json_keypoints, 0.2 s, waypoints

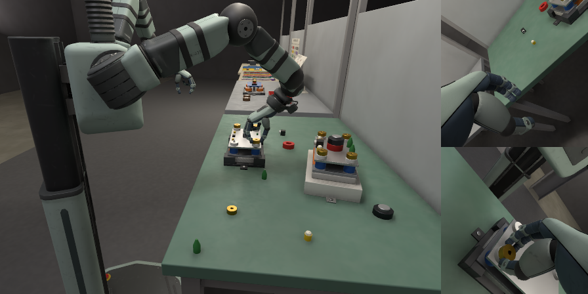R 477 -120 939, -1 0 -100, -88 48 1, 19, tips 12 24 104, 20 55 105, 5 55 105, -8 34 53. L 374 390 1015, 0 -1 -100, -94 34 -1, 37, tips 12 -15 105, 20 -64 105, 5 -64 105, -8 -34 55. Base. Camera 53 -863 1248, 34 86 -37, 93 -37 1
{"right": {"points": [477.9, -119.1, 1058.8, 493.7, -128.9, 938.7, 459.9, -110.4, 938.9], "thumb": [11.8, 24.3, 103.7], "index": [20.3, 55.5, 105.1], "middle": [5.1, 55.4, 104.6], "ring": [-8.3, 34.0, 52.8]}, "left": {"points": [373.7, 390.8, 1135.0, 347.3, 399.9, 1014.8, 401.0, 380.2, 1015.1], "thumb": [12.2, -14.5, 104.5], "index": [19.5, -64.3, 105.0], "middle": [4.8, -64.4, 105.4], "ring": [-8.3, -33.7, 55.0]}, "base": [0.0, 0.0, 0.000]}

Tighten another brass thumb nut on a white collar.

{"right": {"points": [476.5, -120.7, 1059.5, 483.4, -130.2, 939.5, 469.8, -110.9, 939.5], "thumb": [14.9, 46.0, 95.8], "index": [17.8, 43.0, 101.3], "middle": [4.9, 43.9, 100.1], "ring": [-8.3, 34.0, 50.8]}, "left": {"points": [373.2, 389.6, 1135.6, 346.8, 398.8, 1015.4, 400.5, 379.1, 1015.8], "thumb": [12.3, -14.2, 104.6], "index": [19.5, -64.4, 105.0], "ring": [-8.3, -33.7, 54.4]}, "base": [0.3, 0.1, 0.000]}
